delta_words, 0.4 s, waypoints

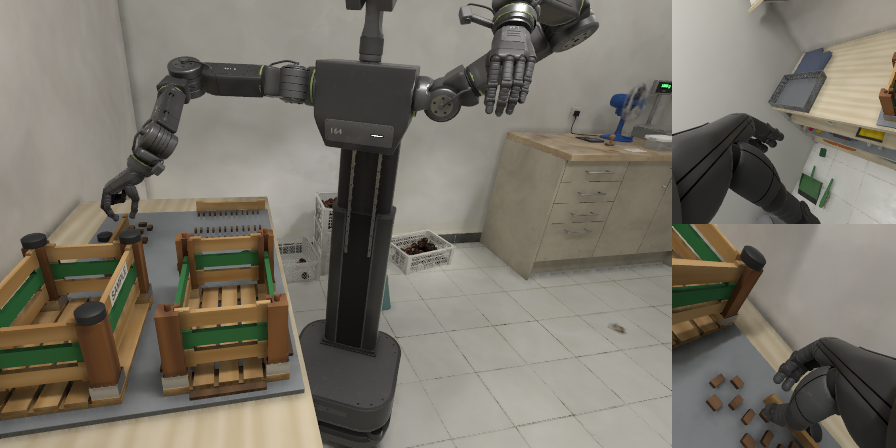R -492 412 861, -1 100 -1, -91 -1 -42, 22, tips 13 22 105, 20 56 105, 6 56 105, -9 34 55, -18 32 50. L 255 71 646, 0 100 0, 27 0 96, 81, tips 13 10 103, 18 -89 104, 3 -90 105, -11 -90 102, -24 -88 86. Base. Camera 570, 3 42 91, 100 -7 0

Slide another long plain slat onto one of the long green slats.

R left 98 down 75 away 104 tipaway 1 cw 11 open 1t500500500i500500500m500499500r500500500l501500499 L right 0 tipaway 0 B500500500
